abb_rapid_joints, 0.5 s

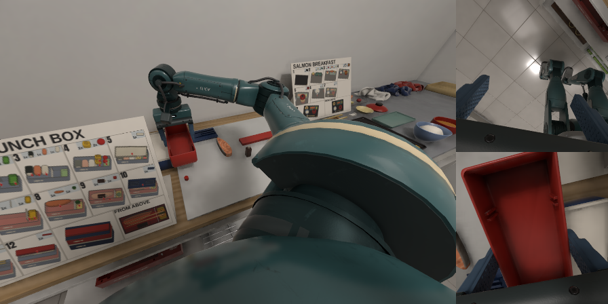R joints 83 56 -74 94 -93 100 -112, 485 -313 106, 0 1 -100, 52 85 1, 84. L joints 121 85 -87 132 -64 113 -128, 272 330 224, 0 0 -100, 0 -100 0, 110. Torso joints 357. Base. Head -53 42. Camera 79 -67 442, 45 -59 -67, -80 -60 0
T_ROB_R: MoveAbsJ [82.5,56.4,-74.1,94.2,-93.0,99.6,-111.6], vmax, fine, tool0;
T_ROB_R: g_MoveTo 83.6;
T_ROB_L: MoveAbsJ [121.0,84.7,-87.0,131.6,-64.0,112.6,-127.7], vmax, fine, tool0;
T_ROB_L: g_MoveTo 110.0;
Set_torso [357.1];
Set_base [0.0,0.0,0.0];
Set_head [-53.1,42.0];

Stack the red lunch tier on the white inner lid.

T_ROB_R: MoveAbsJ [85.7,41.6,-75.9,73.1,-96.1,101.8,-117.9], vmax, fine, tool0;
T_ROB_R: g_MoveTo 73.6;
T_ROB_L: MoveAbsJ [121.0,84.8,-87.0,131.7,-64.0,112.6,-127.7], vmax, fine, tool0;
